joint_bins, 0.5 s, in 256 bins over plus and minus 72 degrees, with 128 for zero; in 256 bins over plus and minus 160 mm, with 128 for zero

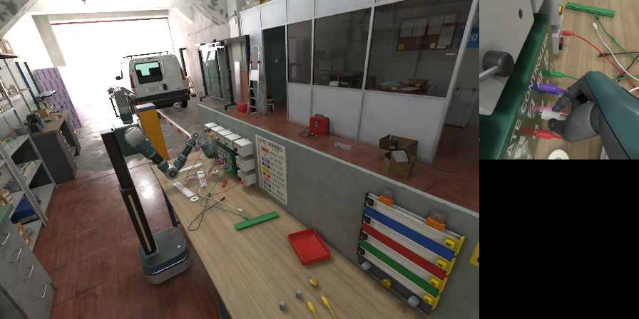R joints 24 4 -3 111 -28 -109 98, 569 -253 1033, 55 10 -83, -12 -97 -20, 2, tips 15 34 125, 17 57 126, 6 45 63, -10 43 56, -22 41 51. Torso joints 800. Base. Camera 12 -1770 1763, 39 81 -44, 87 -48 -11

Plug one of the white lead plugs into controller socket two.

130 127 128 125 127 128 129 1 128 128 128 128 129 128 128 128 128 128 128 128 128 128 128 128 128 128 128
